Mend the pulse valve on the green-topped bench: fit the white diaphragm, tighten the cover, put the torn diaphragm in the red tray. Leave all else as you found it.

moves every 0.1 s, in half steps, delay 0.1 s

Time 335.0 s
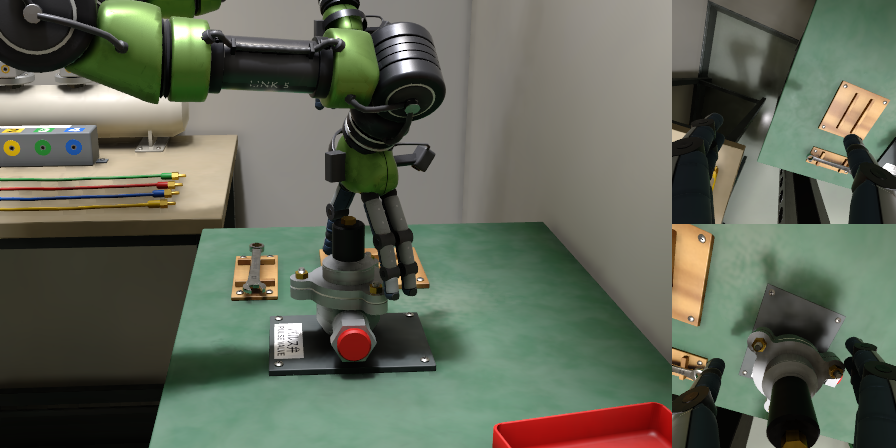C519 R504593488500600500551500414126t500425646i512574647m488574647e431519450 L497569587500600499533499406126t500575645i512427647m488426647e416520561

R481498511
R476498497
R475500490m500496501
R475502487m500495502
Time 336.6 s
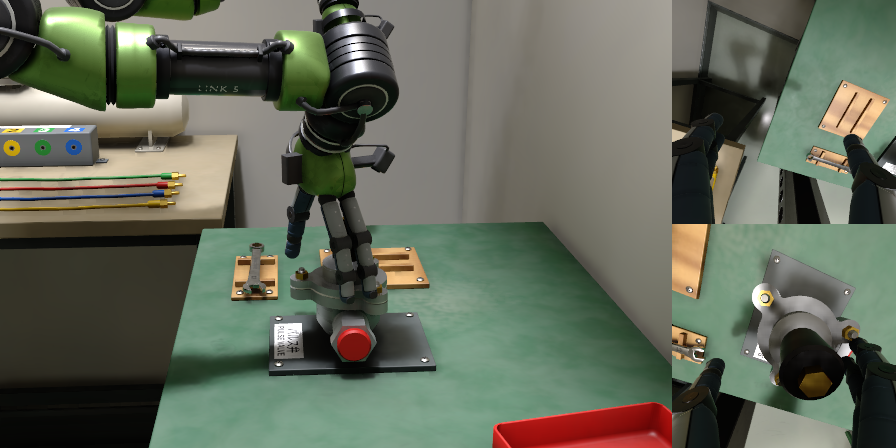C519 R492593482501600500551500414126t500425646i512574647m488571648e418521446 L496568587500600499533499406126t500575645i512427647m488426647e416520561

R544500499
R557500520
R564498537i500495502
R548498543
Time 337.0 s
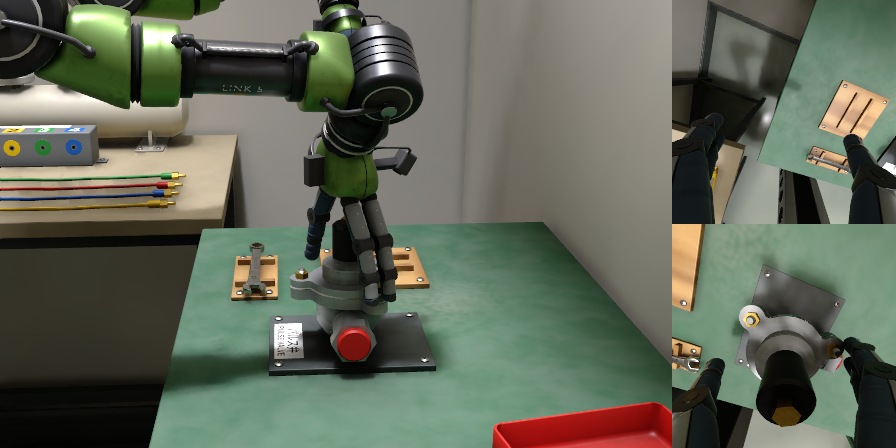C519 R500593484500600500551500414126t500425646i512569649m488574647e427520448 L497569587500600499533500406126t500575645i512427647m488426647e416520562

R520496541i500503499
R494498529i500506498
R481498511
R476500497
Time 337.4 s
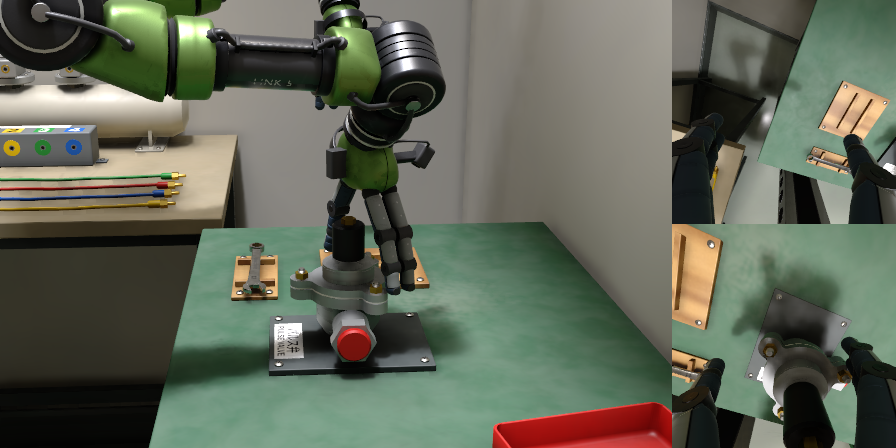C519 R502593490500600500551500414126t500425646i512572648m488577645e430519450 L497569587500600499533499406126t500575645i512427647m488426647e416520561

R477500488i500502499m500496502
R475502487m500495502
R474502485m500494503
R470502484m500492503
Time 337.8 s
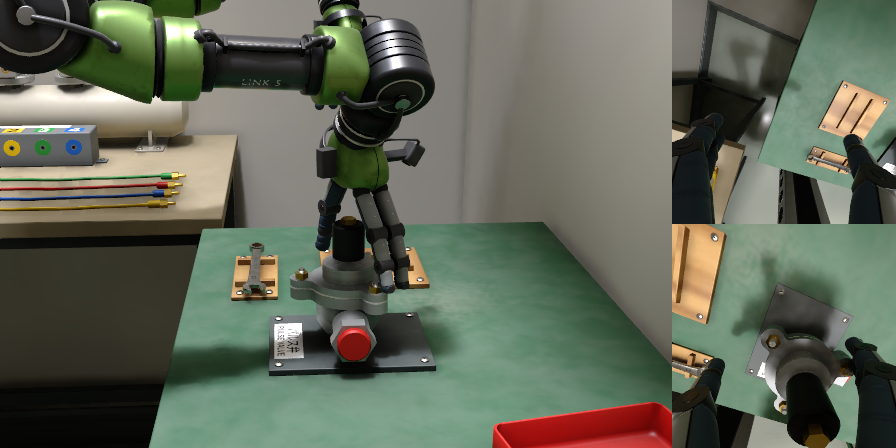C519 R500592488501600500553500415126t500425646i512574647m488582643e427520449 L497569587500600499533499406126t500575645i512427647m488426647e416520561

R470502487m500488505
R471502488m500486506
R474500488m500485506
R475504487i500498501m500487505
